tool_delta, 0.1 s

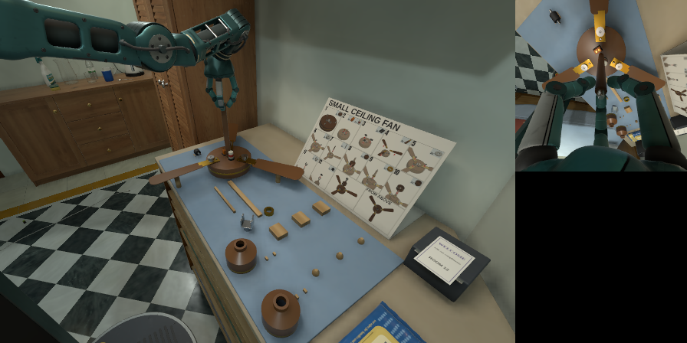R -125 293 810, 0 100 0, 87 0 -49, 23, tips 0 -19 152, 17 10 153, -17 10 152. Base. Camera 566, -1 58 81, 100 2 0

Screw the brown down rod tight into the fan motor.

R500500500500500503492t500504500i496498500m504498500 B500500500
